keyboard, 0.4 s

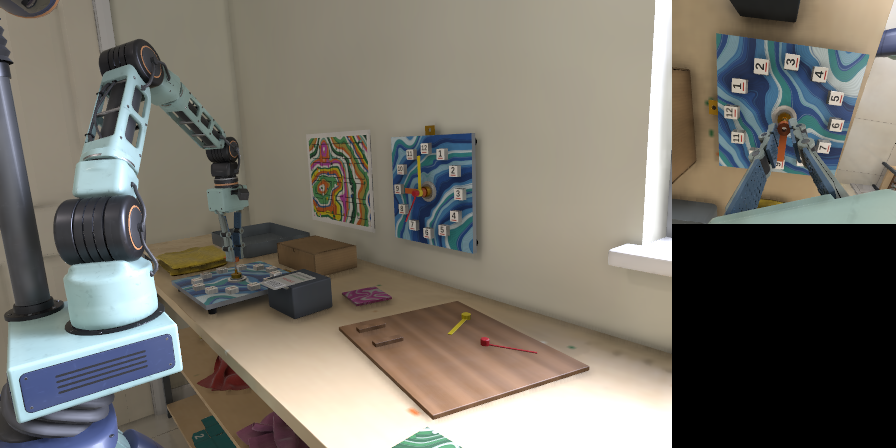R -299 297 1257, 0 100 0, -53 1 -85, 19. Base. Camera 404, -1 18 98, 100 7 0

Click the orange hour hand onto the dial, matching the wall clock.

> a1 f17 s1 x19
